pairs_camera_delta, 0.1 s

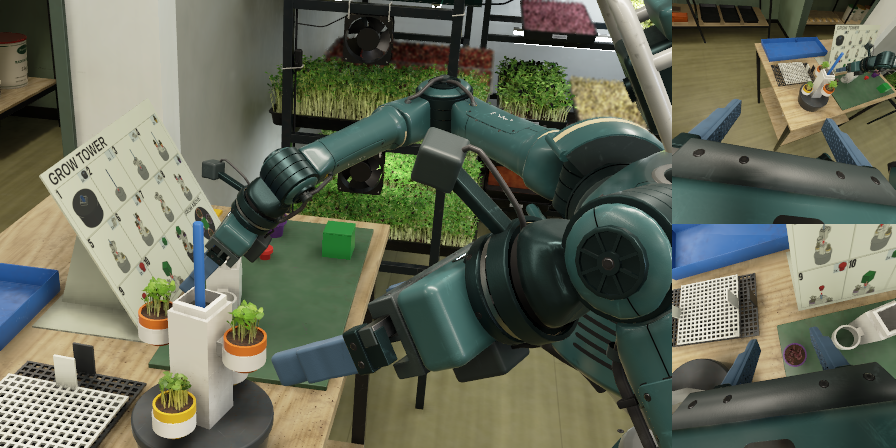R -197 70 1233, -64 65 41, 17 -40 90, 68. L 12 69 569, -67 27 70, 63 -29 72, 110. Base. Camera 737, 4 -91 -41

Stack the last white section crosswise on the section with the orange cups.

R: position x=+5 y=+3 z=+13 rotation rx=+0.5 ry=-2.8 rz=+2.0 | L: position x=+0 y=+0 z=+0
